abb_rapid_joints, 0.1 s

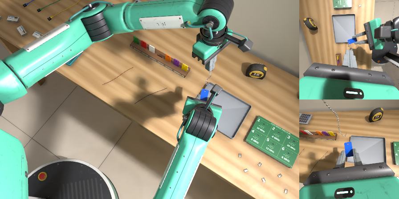R joints 58 -9 -49 68 -136 67 -7, 705 229 137, 35 61 -71, 87 -49 0, 24. L joints 81 36 -54 75 -102 107 -25, 715 281 273, 9 -16 -98, -86 -52 1, 0. Torso joints 601. Camera 457 -87 975, 7 39 -92, 98 -20 0
T_ROB_R: MoveAbsJ [57.9,-8.9,-48.6,67.6,-135.9,67.4,-7.2], vmax, fine, tool0;
T_ROB_R: g_MoveTo 23.7;
T_ROB_L: MoveAbsJ [80.6,36.4,-53.9,75.3,-101.5,107.2,-24.7], vmax, fine, tool0;
T_ROB_L: g_MoveTo 0.0;
Set_torso [601.3];

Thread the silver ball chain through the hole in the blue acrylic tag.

T_ROB_R: g_MoveTo 0.2;
T_ROB_L: g_MoveTo 1.7;
